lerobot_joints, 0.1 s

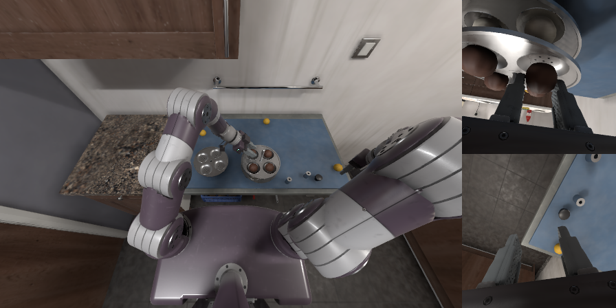R joints 54 -15 39 104 0 47 0, 242 -441 1132, 5 -7 -100, 81 59 0, 50. L joints -20 46 7 100 78 44 -140, 440 -111 1006, -5 -70 -71, 100 -6 -1, 37. Torso joints 788. Base. Head 0 57. Camera 12 -2 1650, 54 0 -84, 0 -100 0
{"right_j1.pos": 54.2, "right_j2.pos": -15.1, "right_j3.pos": 39.1, "right_j4.pos": 104.0, "right_j5.pos": 0.0, "right_j6.pos": 46.8, "right_j7.pos": -0.4, "right_grip.pos": 53, "left_j1.pos": -20.0, "left_j2.pos": 45.5, "left_j3.pos": 7.4, "left_j4.pos": 100.0, "left_j5.pos": 77.7, "left_j6.pos": 44.0, "left_j7.pos": -140.2, "left_grip.pos": 40, "t1.pos": 788.2, "forward.pos": 0.0, "left.pos": 0.0, "turn_left.pos": 0.0, "pan.pos": 0.1, "tilt.pos": 57.4}

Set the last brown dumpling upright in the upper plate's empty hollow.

{"right_j1.pos": 54.2, "right_j2.pos": -15.1, "right_j3.pos": 39.1, "right_j4.pos": 104.0, "right_j5.pos": 0.0, "right_j6.pos": 46.8, "right_j7.pos": -0.5, "right_grip.pos": 53, "left_j1.pos": -20.0, "left_j2.pos": 46.3, "left_j3.pos": 8.1, "left_j4.pos": 99.6, "left_j5.pos": 79.1, "left_j6.pos": 43.6, "left_j7.pos": -141.9, "left_grip.pos": 39, "t1.pos": 788.2, "forward.pos": 0.0, "left.pos": 0.0, "turn_left.pos": 0.0, "pan.pos": 0.3, "tilt.pos": 57.4}
